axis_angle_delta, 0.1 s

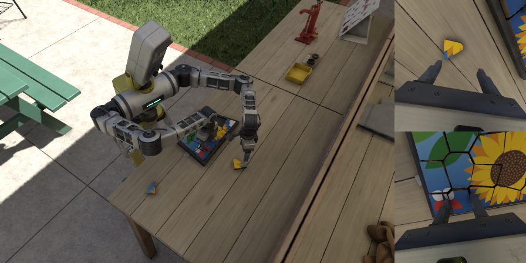R 339 131 43, 0 0 -100, -27 96 0, 45. L 501 220 78, 0 0 -100, -81 58 0, 83. Base. Camera 965 -438 1173, -49 40 -78, 63 77 0

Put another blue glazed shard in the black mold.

right position: 0.0 0.0 -0.1; gripper: 5.5
left position: 0.0 0.0 0.0
base: 0.0 0.0 0.0
